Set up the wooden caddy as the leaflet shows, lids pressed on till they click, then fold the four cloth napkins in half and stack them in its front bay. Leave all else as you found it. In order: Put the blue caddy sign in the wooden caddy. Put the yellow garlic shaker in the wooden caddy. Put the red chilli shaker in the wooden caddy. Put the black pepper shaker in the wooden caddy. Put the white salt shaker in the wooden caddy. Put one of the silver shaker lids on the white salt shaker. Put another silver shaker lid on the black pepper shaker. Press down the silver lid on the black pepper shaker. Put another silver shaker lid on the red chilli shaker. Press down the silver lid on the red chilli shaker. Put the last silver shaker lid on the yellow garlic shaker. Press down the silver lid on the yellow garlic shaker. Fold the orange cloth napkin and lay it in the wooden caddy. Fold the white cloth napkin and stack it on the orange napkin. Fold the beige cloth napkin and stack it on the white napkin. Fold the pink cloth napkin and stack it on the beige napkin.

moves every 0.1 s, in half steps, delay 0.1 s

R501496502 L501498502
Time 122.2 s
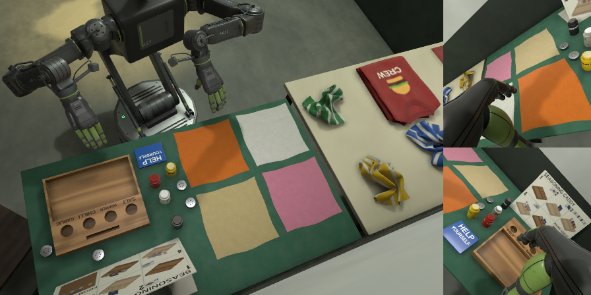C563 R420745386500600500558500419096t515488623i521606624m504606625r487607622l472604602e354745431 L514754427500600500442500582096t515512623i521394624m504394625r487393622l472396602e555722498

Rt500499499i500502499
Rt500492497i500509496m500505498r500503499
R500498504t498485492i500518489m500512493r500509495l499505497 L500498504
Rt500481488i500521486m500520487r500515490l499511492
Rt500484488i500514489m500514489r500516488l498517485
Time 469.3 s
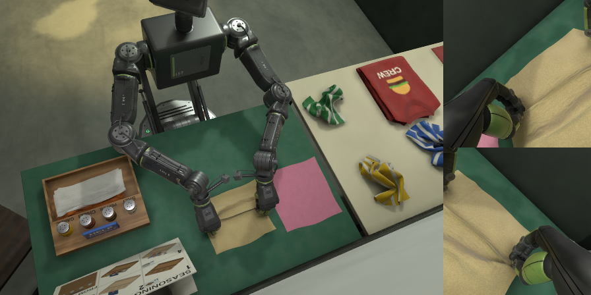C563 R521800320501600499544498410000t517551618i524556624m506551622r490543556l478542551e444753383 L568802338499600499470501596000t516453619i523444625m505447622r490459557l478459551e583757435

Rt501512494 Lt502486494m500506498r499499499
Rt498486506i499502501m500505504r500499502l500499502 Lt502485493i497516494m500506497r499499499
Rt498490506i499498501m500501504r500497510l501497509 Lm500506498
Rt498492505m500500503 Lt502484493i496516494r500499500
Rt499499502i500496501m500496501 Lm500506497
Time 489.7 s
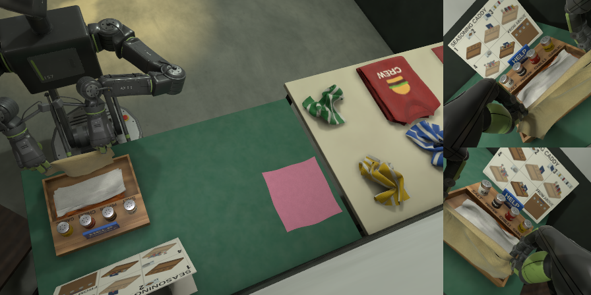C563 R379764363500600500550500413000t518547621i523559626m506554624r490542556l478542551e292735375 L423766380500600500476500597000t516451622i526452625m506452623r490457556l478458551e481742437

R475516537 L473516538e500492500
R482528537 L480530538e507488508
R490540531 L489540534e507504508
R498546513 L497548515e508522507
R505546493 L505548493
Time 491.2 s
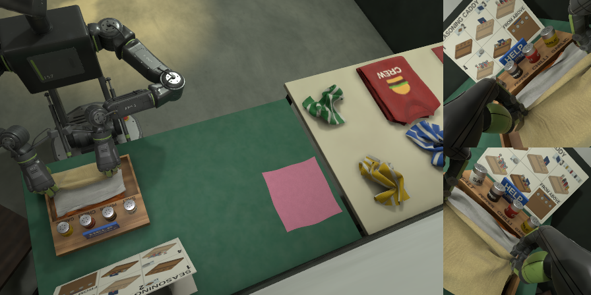C563 R385786343506599491550489414000t518547621i523559626m506554624r490542556l478542551e293748374 L429787360503599489476511596000t516451622i526452625m506452623r490457556l478458551e481753437

R517516456488500495500 L520516453487500498500
R517516461490500494500 L520514457487500498500
R515512469493500495500 L516510466490498499500
R509508479494500497500 L510508476493500499500
R503502489 L505504488
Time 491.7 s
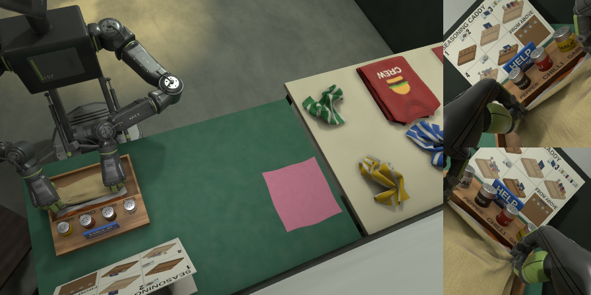C563 R389790333510598483549480415000t518547621i523559626m506554624r490542556l478542551e296752373 L434791348505598480476520595000t516451622i526452625m506452623r490457556l478458551e479756436

hold
hold
hold
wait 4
R504502500 L503500501500498500500
R506504499 L504504500t501490496i495510496
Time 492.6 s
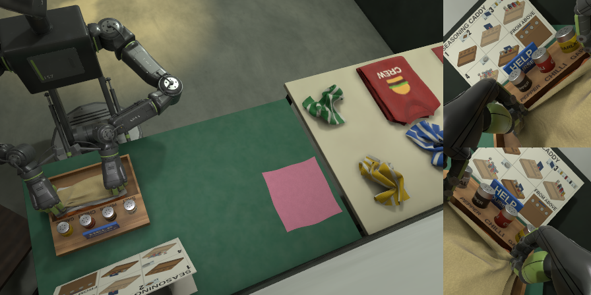C563 R390790332511598482549479415000t518547621i523559626m506554624r490542556l478542551e296752373 L434792348505598480476521595000t516451622i526452625m506452623r490457556l478458551e479757436

R504506500t499503499i499492497m500497499r500500502l501499501 L503506501t500495498i496506498m500500499r500501502l500501501
R502504499t498492502i500499499m500504501r500499503l501499502 L501506502t499505501i497498500m500495502r500502506l501502505
Rt497485503i500503499m501509501r500498508l501498507 L500502504t499516502i499489500m501487502l500501506
R501498502t497484503i500505500m501510501r500499505 Lt499513503i499493500m500490503r500501507l501501507
Rt498487502i500507501m500508501 L498496505t499519503i501490499m500485503r500501505
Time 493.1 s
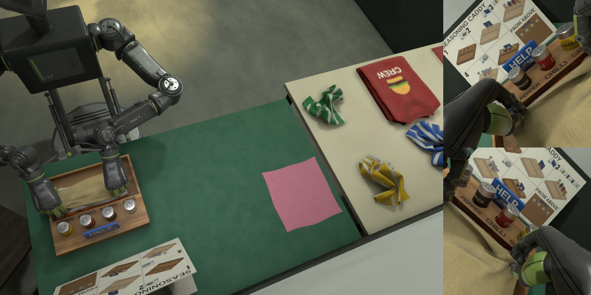C563 R391791332510598482549479415015t515532624i523562625m507562625r490541563l479540558e297753373 L435793348505598480476521595006t515463624i524443626m506442625r490459564l479460558e479757437

Rt500494501r500500502l500500502 L497496506t499509501i500493499m500493501r500501503
R502494499 L498492505t500504500i499496500m500497500r500500501e502490499
R502490495r500500502e504492498 L499486503
R504484491r500500502e505486497 L502482499
R506480490 L501478497
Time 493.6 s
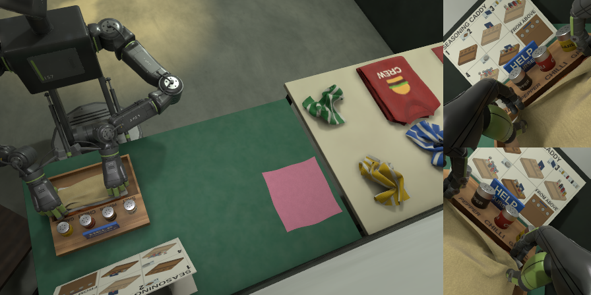C563 R391789330511598482549479415022t515528625i523565626m506565625r490541566l479540559e298751373 L434790348505598480476521595017t515469624i523438626m506437625r490460566l479461559e479755437

R505474493 L502474499
R503464496 L501466502
R498460505 L498464508
R494462515 L494466515
R491466521 L494470517
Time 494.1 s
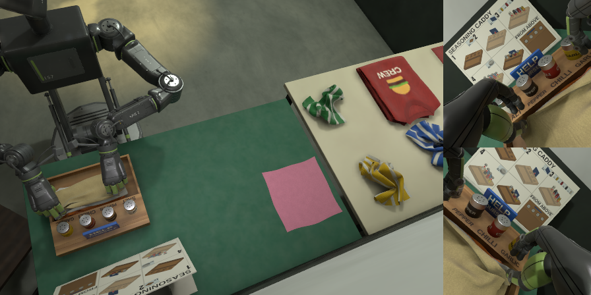C563 R391781330511598482549479415022t515528625i523565626m506565625r490541566l479540559e298748372 L434783349505598480476521595017t515469624i523438626m506437625r490460566l479461559e480752436

R490472524 L495476519
R495484516 L494486515
hold
R499498503
hold
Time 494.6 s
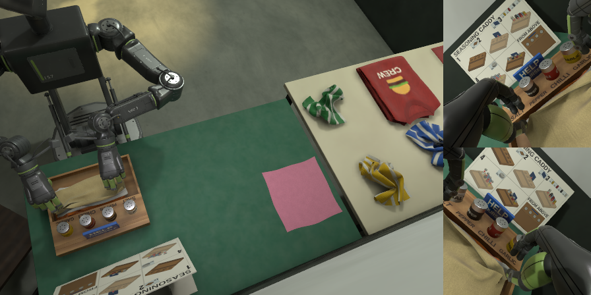C563 R390778333510598482549479416022t515528625i523565626m506565625r490541566l479540559e297746373 L433780352505598480476521595017t515469624i523438626m506437625r490460566l479461559e480750437

R499494503t500496500i500504500m500504500 L499496503t500506500i500494500m500494500
R500482504503500501500 L501482506503500501500t500507500i500493500m500493500
R502468508505502502500t500496500i500504500m500504500 L505466509507500501500t500505500m500495500
R509460511507502505500t500486500i500514500m500514500 L514458513511500503500t500514500i500486500m500486500
R517458514510500506500 L522458515512500505500t500514500i500486500m500486500
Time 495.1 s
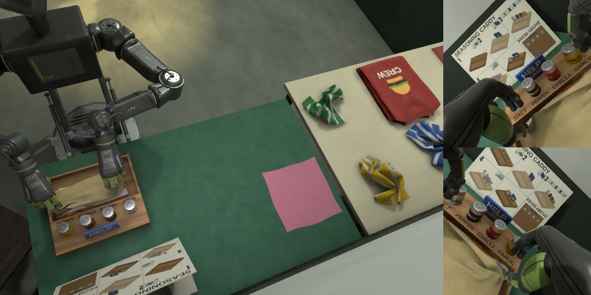C563 R391771335508599487549484414044t515518625i523577626m506576626r490541566l479540559e299743372 L435773354504599486475515596042t515481624i523424626m506424625r490460566l479461559e480747437

R531464515511502508500e545468491 L537466518514498504500t500511500
R543474515511504508500e559468490 L551476518514498504500e519478522
R554482516513504507500 L562482516513498502500i500499500
R558486514513504507500 L565488514513496502500
R552492512507502505500 L557492512511496503500
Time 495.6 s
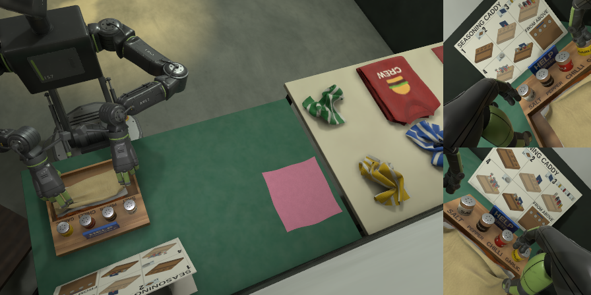C563 R404766339501600498547498412055t515512625i523582626m506582625r490541566l479540559e315736370 L450768358501600498472502596057t515489624i523418626m506417625r490460566l479461559e485742442

R542494509504502503500 L546494509
R521496505503502501500 L523496505503500501500
L505498504
R498498501
hold
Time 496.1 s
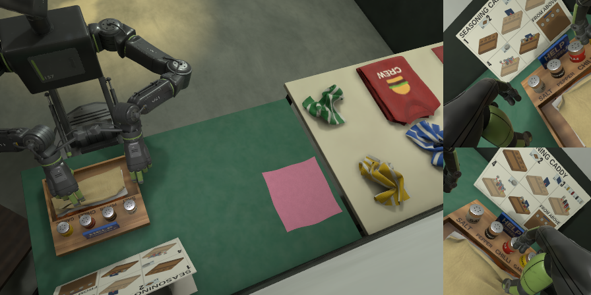C563 R408766340500600500547500412055t515512625i523582626m506582625r490541566l479540559e322735370 L454768359500600500472500596057t515489624i523418626m506417625r490460566l479461559e487742444

hold
hold
L497498499
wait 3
B500502500
B501506500
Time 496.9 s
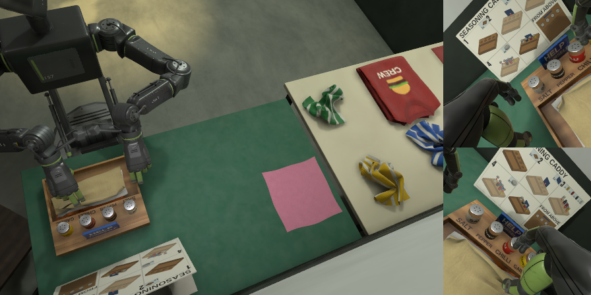C563 R408766340500600500547500412055t515512625i523582626m506582625r490541566l479540559e322735370 L454768359500600500472500596057t515489624i523418626m506417625r490460566l479461559e487742444

R499498503 B502511500
B503518500
B504524500
B506530500
B507535500
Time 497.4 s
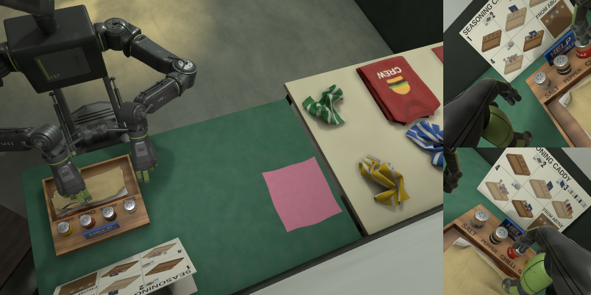C563 R417766342501600500547500412055t515512625i523582626m506582625r490541566l479540559e332735372 L463768361500600500472500596057t515489624i523418626m506417625r490460566l479461559e497742447

B507541500
B507545500
B509549500
B510553500
B510557500
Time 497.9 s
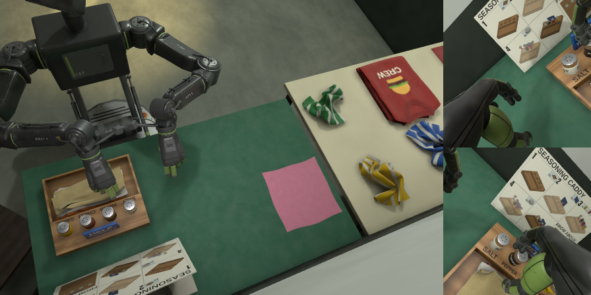C563 R441766347501600500547500412055t515512625i523582626m506582625r490541566l479540559e358735378 L487768366500600500472500596057t515489624i523418626m506417625r490460566l479461559e523742452

B510560500
B511563500
B512566500
B512567500
B512568500
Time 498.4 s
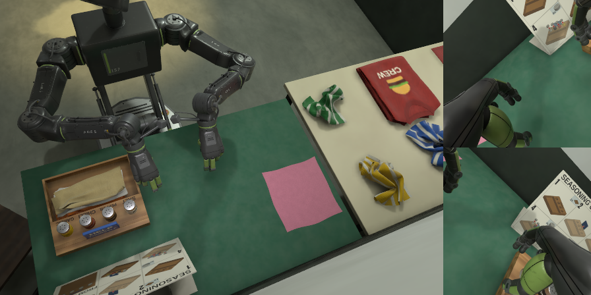C563 R475766354501600500547500412055t515512625i523582626m506582625r490541566l479540559e393735385 L522768373500600500472500596057t515489624i523418626m506417625r490460566l479461559e558742459

B512568500
B512569500
B512568500
B511566500
B511565500
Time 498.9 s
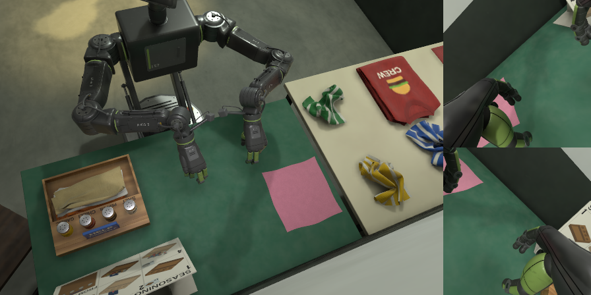C563 R517766363500600500547500412055t515512625i523582626m506582625r490541566l479540559e430735393 L563768382500600500472500596057t515489624i523418626m506417625r490460566l479461559e595742467

B511563500
B511560500
B510557500
B509553500
B509549500
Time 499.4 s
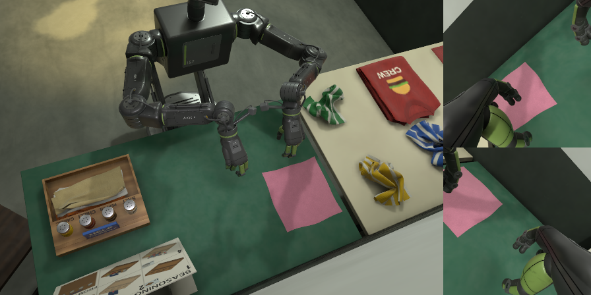C563 R549766370500600500547500412055t515512625i523582626m506582625r490541566l479540559e462735400 L596768389499600500472500596057t515489624i523418626m506417625r490460566l479461559e627742474

B508544500
B507540500
B506534500
B505529500
B504523500
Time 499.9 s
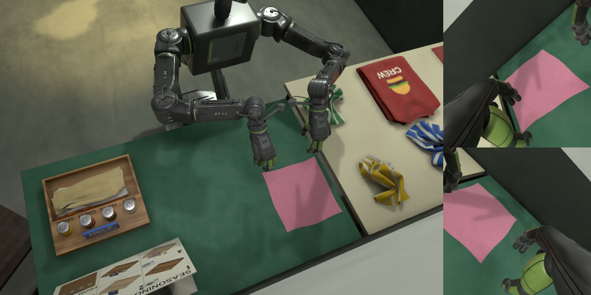C563 R570766374500600500547500412055t515512625i523582626m506582625r490541566l479540559e483735404 L616768393500600500472500596057t515489624i523418626m506417625r490460566l479461559e648742478

B503517500
B502511500
B501506500
hold
hold
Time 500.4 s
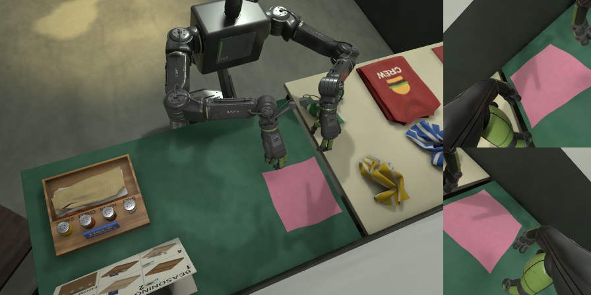C563 R575766376500600500547500412055t515512625i523582626m506582625r490541566l479540559e489735406 L622768394500600500472500596057t515489624i523418626m506417625r490460566l479461559e654742479

hold
hold
R502504492t500498500i500502500m500502500 L504502491t500502500i500498500m500498500
R506510483t500495500i500505500m500505500 L507508480t500505500i500495500m500495500
R510516472500502500500 L510514469500502500500m500496500
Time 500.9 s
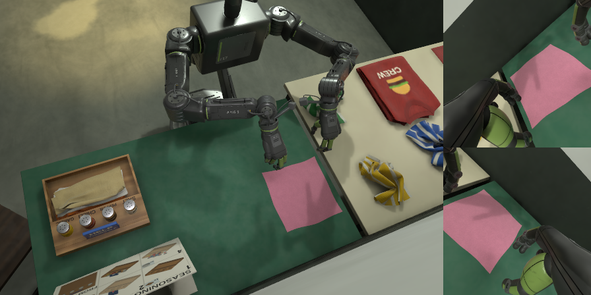C563 R576767374500600500547500412058t515511625i523583626m506583625r490541566l479540559e490736405 L622768393500600500472500596059t515490624i523416626m506416625r490460566l479461559e653743478

R513520465 L514520463
R515526462500502500500 L515526457500502500500
R514530460 L517528456500502500500
R513530461500502500500 L518530458500502500500
R512532464 L514532460500502500500
